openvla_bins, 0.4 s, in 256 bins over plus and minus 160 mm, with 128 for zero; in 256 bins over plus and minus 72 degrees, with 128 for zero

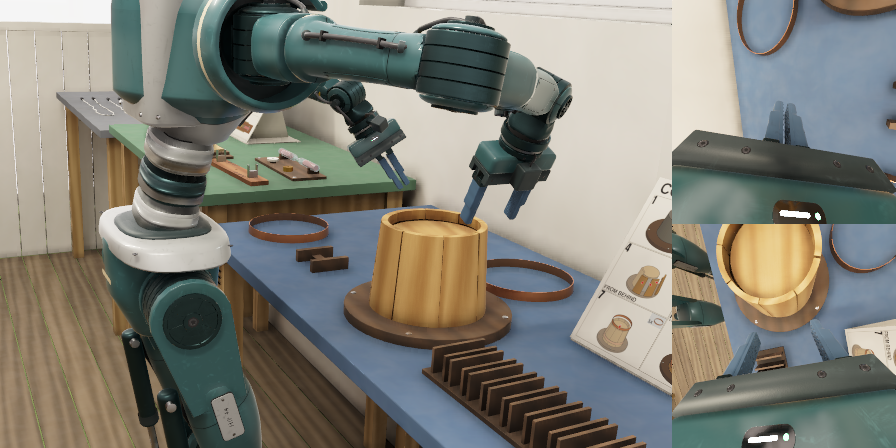R 234 -18 1214, -23 75 62, 90 -8 43, 71. L 134 -88 1648, 54 82 18, -84 55 3, 5. Base. Camera 1330, 4 -96 -28

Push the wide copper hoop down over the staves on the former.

128 128 127 128 128 128 164 194 151 102 123 130 124 17 128 128 128
